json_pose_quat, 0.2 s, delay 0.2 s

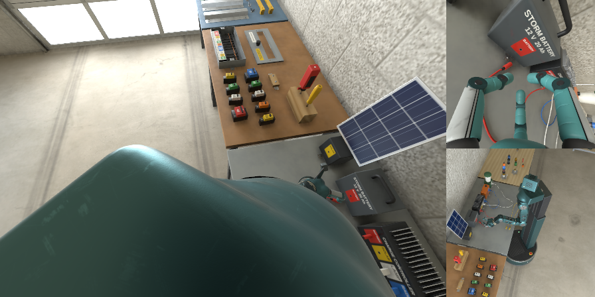R 417 -200 80, 41 -75 -53, -63 -65 43, 30, tips 0 -23 152, 20 11 152, -21 12 151. Base. Head 41 64. Camera 76 41 720, 33 29 -90, 66 -75 0
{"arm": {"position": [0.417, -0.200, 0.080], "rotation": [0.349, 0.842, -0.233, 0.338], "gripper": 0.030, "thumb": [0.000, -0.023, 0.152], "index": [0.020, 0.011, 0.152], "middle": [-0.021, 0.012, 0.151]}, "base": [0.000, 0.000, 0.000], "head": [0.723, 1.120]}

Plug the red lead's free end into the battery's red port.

{"arm": {"position": [0.417, -0.199, 0.071], "rotation": [0.367, 0.825, -0.290, 0.316], "gripper": 0.033, "thumb": [0.000, -0.025, 0.153], "index": [0.021, 0.013, 0.153], "middle": [-0.022, 0.012, 0.152]}}
